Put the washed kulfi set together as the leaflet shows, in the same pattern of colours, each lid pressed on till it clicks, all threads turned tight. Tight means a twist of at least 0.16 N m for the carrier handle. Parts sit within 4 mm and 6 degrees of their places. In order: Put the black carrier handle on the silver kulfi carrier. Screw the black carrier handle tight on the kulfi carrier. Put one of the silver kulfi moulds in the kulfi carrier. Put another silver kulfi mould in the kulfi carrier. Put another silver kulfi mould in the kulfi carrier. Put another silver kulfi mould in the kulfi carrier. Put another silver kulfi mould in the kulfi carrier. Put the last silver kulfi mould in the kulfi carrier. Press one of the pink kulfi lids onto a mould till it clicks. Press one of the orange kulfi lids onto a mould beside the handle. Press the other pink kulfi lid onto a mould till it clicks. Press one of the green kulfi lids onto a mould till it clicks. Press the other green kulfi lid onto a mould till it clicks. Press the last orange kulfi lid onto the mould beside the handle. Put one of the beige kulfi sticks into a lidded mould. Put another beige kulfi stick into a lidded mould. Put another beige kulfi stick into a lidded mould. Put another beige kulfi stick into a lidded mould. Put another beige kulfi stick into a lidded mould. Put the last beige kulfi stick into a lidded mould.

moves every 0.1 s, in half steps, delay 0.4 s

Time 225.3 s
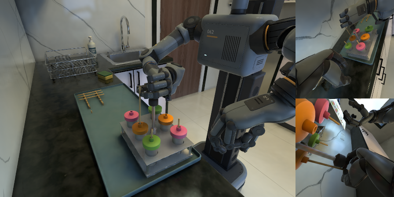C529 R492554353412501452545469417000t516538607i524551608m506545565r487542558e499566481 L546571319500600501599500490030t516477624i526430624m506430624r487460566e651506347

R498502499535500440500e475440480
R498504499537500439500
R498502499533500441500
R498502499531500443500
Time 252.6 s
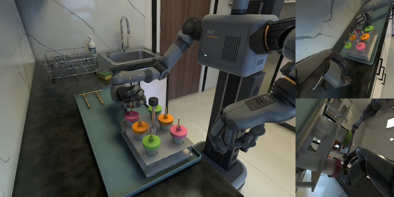C529 R484575369488489401590458494000t517537607i524553608m506545565r487542558e515587490 L546571319500600501599500490030t516477624i526430624m506430624r487460566e651506347

R485456519507506496500m500499505r500499504
R458466548522514490500t500499500i500504500m500500506r500499505
R428492577537522483500m500500506r500499505
R416508591543524481500m500500505r500499505e462460607
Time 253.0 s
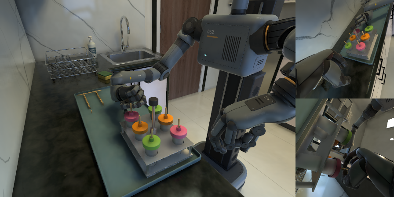C529 R484575369488489401590458494000t517535607i525555609m506545565r487542558e516588490 L546571319500600501599500490030t516477624i526430624m506430624r487460566e651506347

R413516590544524481500e459442601
R416520585544524479500e461432590
R418522582544526479500t500499500m500500501
R416524583544526481500
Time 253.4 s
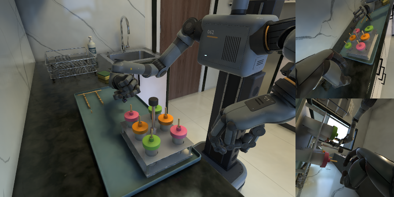C529 R474570379478507403585453477003t517532607i525560609m506544571r487541563e512586502 L546571319500600501599500490030t516477624i526430624m506430624r487460566e651506347

R416526583544524481500
R412528584546526480500e472420533
R411530582546526480500e472422518
R413530579544526481500e476436503
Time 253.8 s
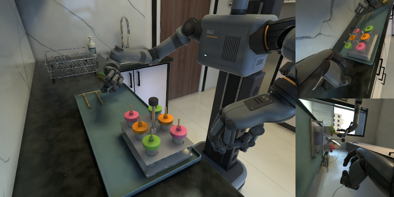C529 R455575398464542417571454446003t517533607i525560609m506544574r487540566e504572522 L546571319500600501599500490030t516477624i526430624m506430624r487460566e651506347

R414532579544526481500e475450486
R414534579546526480500e475460470
R412538577546526480500e474470453
R413542575544524481500e470476434
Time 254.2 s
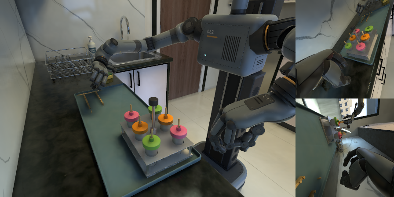C529 R436583418459572444552468421004t517532607i525560609m506544575r487540566e498555530 L546570319500600501599500490030t516477624i526430624m506430624r487460566e651506347

R418546569543524483500
R440544551536520488500
R463540531524512491500
R483526513513506496500
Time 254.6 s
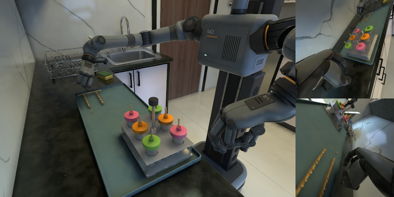C529 R417591437464591480531491405004t517532607i525560609m506544575r487540566e492546524 L546570319500600501599500490030t516477624i526430624m506430624r487460566e651506347

hold
hold
hold
R501512496
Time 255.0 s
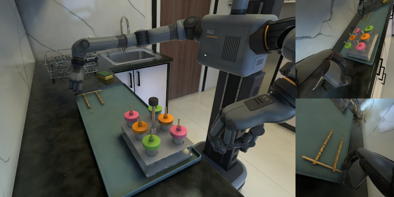C529 R404600450474596508518513402004t517532607i525560609m506544575r487540566e488544508 L546571319500600501599500490030t516477624i526430624m506430624r487460566e651506347

R499524490498498501500
R500526492
R501518496
hold
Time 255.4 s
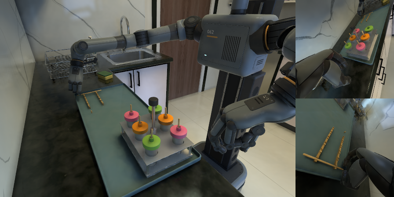C529 R404601450474596510517515403004t517532607i525560609m506544575r487540566e488544506 L546571319500600501599500490030t516477624i526430624m506430624r487460566e651506347

hold
hold
hold
Rt501503500i500498500
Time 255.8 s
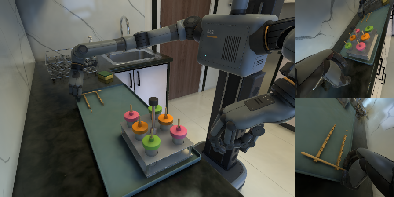C529 R403606449474596509518514403004t517532607i525560609m506544575r487540566e488546504 L546571319500600501599500490030t516477624i526430624m506430624r487460566e651506347

Rt501505500i500495500
Rt500505500
Ri500495500
R500500500t500503500i500495500
Ri499495500
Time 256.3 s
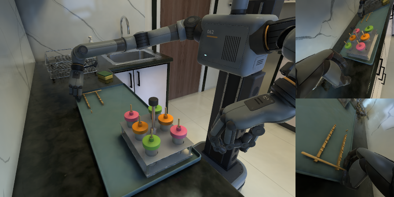C529 R403606449474596509518514403002t517533607i525559609m506544575r487540566e488546504 L546571319500600501599500490030t516477624i526430624m506430624r487460566e651506347

Rt500503500
Rt500500499i500499499
Rt501503498i500497497m500500497r500501498
Rr500500497
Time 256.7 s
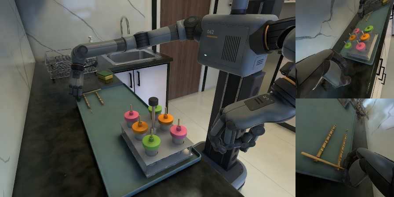C529 R403606449474596509518514403000t517537607i524553609m506544575r487540566e488546504 L546571319500600501599500490030t516477624i526430624m506430624r487460566e651506347

Rt501504499i500496498m500500497
Rm500500497r500500497
Rm500500497r500500497
Rm500500497
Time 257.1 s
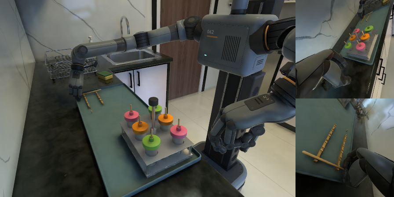C529 R403606449474596509518514403000t517537607i524553609m506544573r487540566e488546504 L546571319500600501599500490030t516477624i526430624m506430624r487460566e651506347

Rm500500497r500500497
R502496499
R511474495497500503500m500500497r500501498
R523452487495500510500
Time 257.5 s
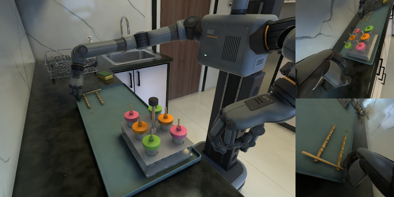C529 R403606449474596509518514403000t517538607i524553609m506544570r487540562e488546504 L546571319500600501599500490030t516477624i526430624m506430624r487460566e651506347

R543444475490502517500
R560448464488502522500i500496497r500501499e521486594
R573450456486500525500
R586448446483498528500
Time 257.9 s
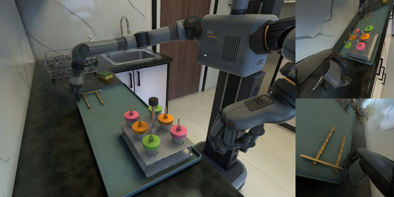C529 R405603448472596508517513402000t517538607i524552609m506544566r487541559e488546506 L546571319500600501599500490030t516477624i526430624m506430624r487460566e651506347

R597448439482498530500
R601446438480498533500
R600446436480498533500
R600448434480500533500
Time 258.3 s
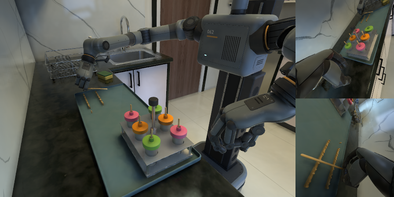C529 R417591439455589501514508401000t517538607i524552609m506544566r487542558e492543525 L546571319500600501599500490030t516477624i526430624m506430624r487460566e651506347

R600450434480500533500
R598450434480500533500
R596450435479500535500
R596450435479500535500
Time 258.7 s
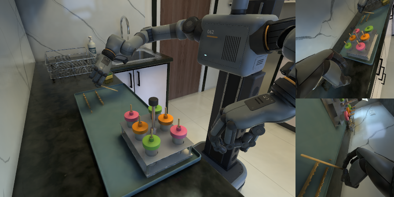C529 R438579425435575489514498401000t517538607i524552609m506544566r487542558e497542536 L546571319500600501599500490030t516477624i526430624m506430624r487460566e651506347

R596452435481502535500
R596454435481502535500
R595456433481502535500
R597458432481500537500
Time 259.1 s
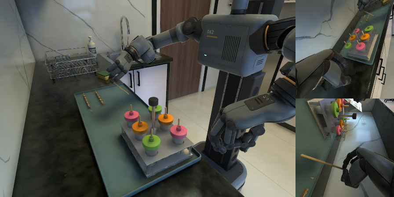C529 R459567410418554479517487402000t517538607i524552609m506544566r487542558e500557532 L546571319500600501599500490030t516477624i526430624m506430624r487460566e651506347

R597462432483500536500
R599464432483500534500e516528404
R588474437484500530500e515518415
R564494455488500522500e514512442
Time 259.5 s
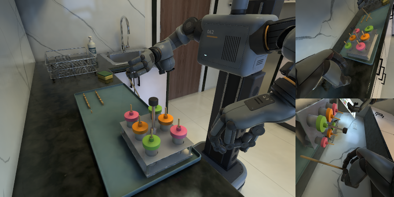C529 R480556396408528474520478405000t517538607i524552609m506544566r487542558e502573516 L546571319500600501599500490030t516477624i526430624m506430624r487460566e651506347

R538508472492500515500
R516508489
hold
hold
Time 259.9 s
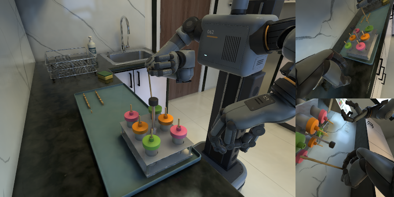C529 R499549382404502472526472408000t517538607i524552609m506544566r487542558e506580496 L546571319500600501599500490030t516477624i526430624m506430624r487460566e651506347

hold
R502498508493500504500
R506496515485500506500
R503498512489500505500
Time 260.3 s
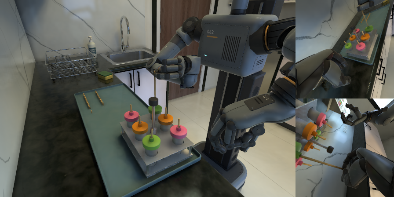C529 R503550379404497472527471408000t517538607i524552609m506544566r487542558e508581492 L546571319500600501599500490030t516477624i526430624m506430624r487460566e651506347

hold
hold
R500500500
hold
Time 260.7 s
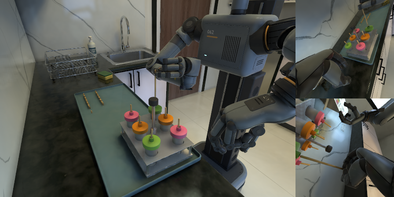C529 R504550381404493473528466410000t517538607i524552609m506544566r487542558e508582494 L546571319500600501599500490030t516477624i526430624m506430624r487460566e651506347

hold
R502498499
R502502499
R500508500
R500512500
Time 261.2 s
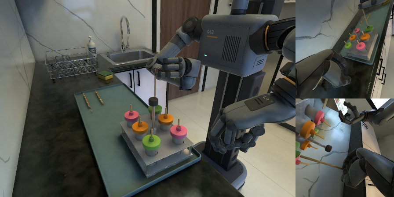C529 R503550381404492473528466411000t517538607i524552609m506544566r487542558e508582494 L546571319500600501599500490030t516477624i526430624m506430624r487460566e651506347

R500512500
hold
hold
hold
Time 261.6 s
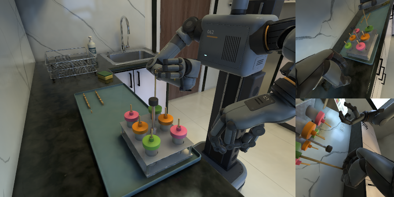C529 R504551381404492473528466410000t517538607i524552609m506544566r487542558e508582494 L546571319500600501599500490030t516477624i526430624m506430624r487460566e651506347

R500522500501500496500
R500546500503500489500
R500558500505500482500
R500560500506500477500e515514508
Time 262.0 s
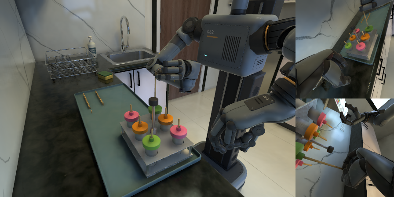C529 R504552381404492473528466410000t517538607i524552609m506544566r487542558e509582495 L546571319500600501599500490030t516477624i526430624m506430624r487460566e651506347

R500560500506500484500e511510509
R500560500e510508512
R500546500501500498500
R500530500
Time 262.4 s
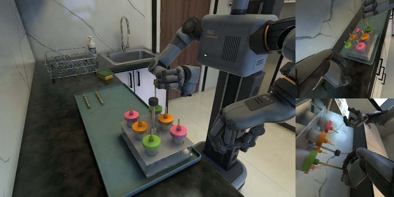C529 R503562381404502473525465410000t517538607i524552609m506544566r487542558e511585496 L546571319500600501599500490030t516477624i526430624m506430624r487460566e651506347

R500516500
hold
hold
hold
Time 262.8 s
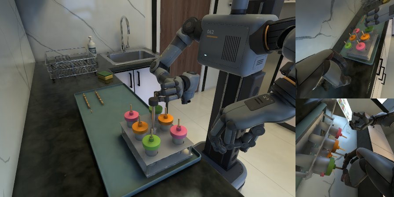C529 R503574381404508473523466409000t517538607i524552609m506544566r487542558e513587498 L546571319500600501599500490030t516477624i526430624m506430624r487460566e651506347

Rt500501500i500498499
R500500500t499500500i500499500
Rt500499500i500501500
Rt500498500i500502500
Rt500497500i500503500
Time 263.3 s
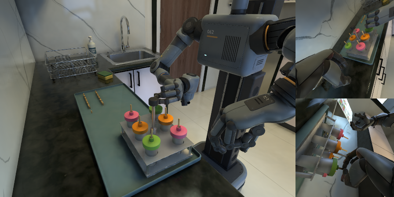C529 R503575381404508473523466409000t517538607i524552609m506544566r487542558e514587499 L546571319500600501599500490030t516477624i526430624m506430624r487460566e651506347

R501494502t501495500i501507500m500500502r500499502
R497468505t500490500i501511500m500500505r500499505
R491440511t500486501i501515500m500500506r500499505
R473422537t500486500i501515500m500500506r500499505
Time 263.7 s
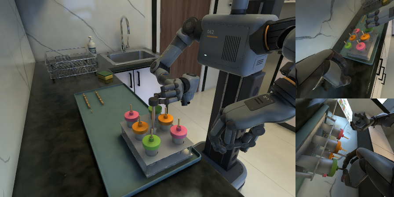C529 R503575381404508473523466409000t517537607i524553609m506544566r487542558e514587499 L546571319500600501599500490030t516477624i526430624m506430624r487460566e651506347

R450418564m500500505r500499504e465466560
R436426583498500501500e462454586
R434440588r500500502
R444470572
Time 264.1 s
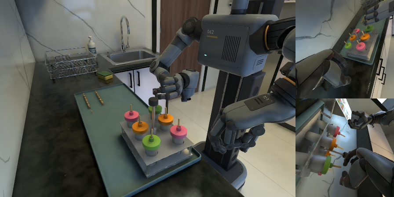C529 R503568382404508473523466409010t517528608i526564609m506544570r487541562e513586499 L546571319500600501599500490030t516477624i526430624m506430624r487460566e651506347

R460496549
R480504525
hold
hold
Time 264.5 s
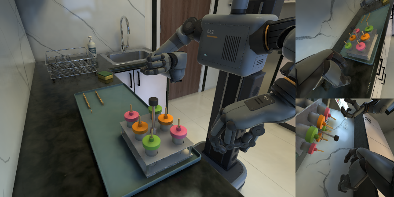C529 R490552398404508472523465409024t517519607i526574609m506544575r487540566e506577516 L546571319500600501599500490030t516477624i526430624m506430624r487460566e651506347

hold
hold
hold
hold
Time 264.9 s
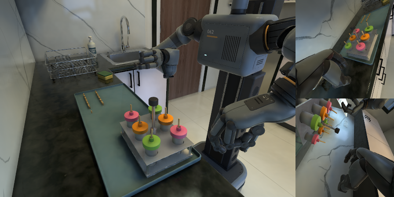C529 R485552405404508472523465409024t517519607i526574609m506544575r487540567e507574525 L546571319500600501599500490030t516477624i526430624m506430624r487460566e651506347

hold
hold
hold
hold
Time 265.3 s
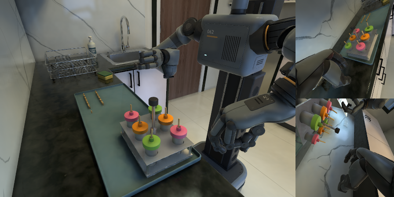C529 R485552405404508473523465409024t517519607i526574609m506544575r487540567e507574525 L546571319500600501599500490030t516477624i526430624m506430624r487460566e651506347

hold
hold
hold
hold
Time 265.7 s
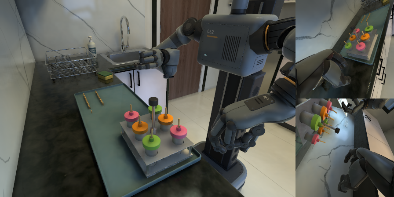C529 R485552405404508473523465409024t517519607i526574609m506544575r487540567e507574525 L546571319500600501599500490030t516477624i526430624m506430624r487460566e651506347

done
